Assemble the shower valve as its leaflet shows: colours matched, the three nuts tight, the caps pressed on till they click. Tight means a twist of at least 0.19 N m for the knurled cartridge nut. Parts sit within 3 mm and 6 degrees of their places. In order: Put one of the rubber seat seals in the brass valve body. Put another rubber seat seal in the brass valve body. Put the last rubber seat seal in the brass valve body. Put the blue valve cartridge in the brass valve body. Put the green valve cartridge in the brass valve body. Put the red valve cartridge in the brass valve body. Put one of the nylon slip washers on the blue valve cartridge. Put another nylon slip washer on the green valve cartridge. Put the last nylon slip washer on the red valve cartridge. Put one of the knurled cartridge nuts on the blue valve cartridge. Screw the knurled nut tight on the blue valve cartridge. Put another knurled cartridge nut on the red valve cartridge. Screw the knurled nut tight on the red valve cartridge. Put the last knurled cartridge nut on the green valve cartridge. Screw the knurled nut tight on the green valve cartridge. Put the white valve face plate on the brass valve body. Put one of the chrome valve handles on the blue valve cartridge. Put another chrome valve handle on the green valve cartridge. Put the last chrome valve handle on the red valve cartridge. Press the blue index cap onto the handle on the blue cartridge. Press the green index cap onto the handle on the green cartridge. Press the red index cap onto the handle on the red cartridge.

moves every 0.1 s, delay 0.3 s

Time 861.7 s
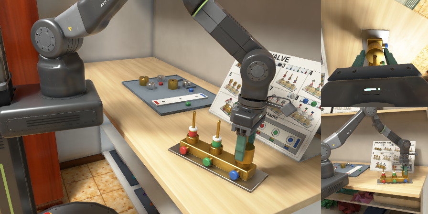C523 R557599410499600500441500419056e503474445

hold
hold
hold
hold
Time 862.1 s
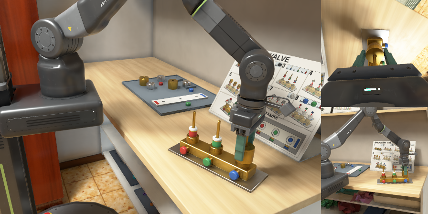C523 R556599410500600500441500419048e502473445

hold
R500499501500523500500
R500499501500547500500
R500499500500555500500
R499499500500556500500
R499499500500556500500
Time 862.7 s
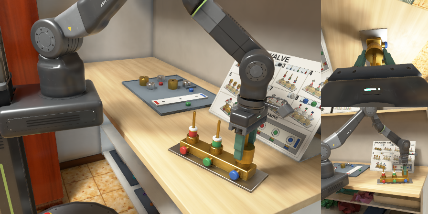C523 R556599410500600500418500443048e502474445

R499499500500556500500
R498499500500556500500
R498499500500556500500
R497499500500556500500
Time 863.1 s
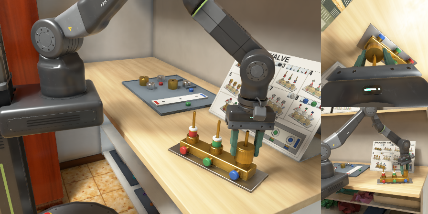C523 R557599410500600500403500523048e503474445

R497499500500556500500
R496499501500556500500
R496499501500555500500
R496499501500555500500
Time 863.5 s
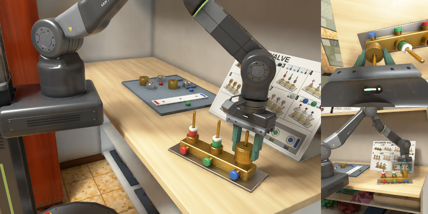C523 R557600410500600500461500592048e503474445

R496499501500556500500
R496499502500556500500
R496499502500556500500
R496499503500556500500
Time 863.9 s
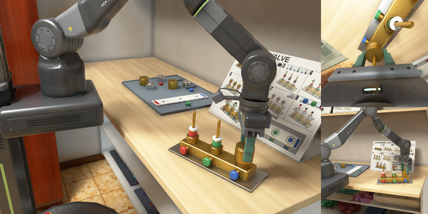C523 R557600409500600500542500591048e503474445

R496499503500556500500
R496499503500556500500
R497499504500556500500
R497499504500556500500
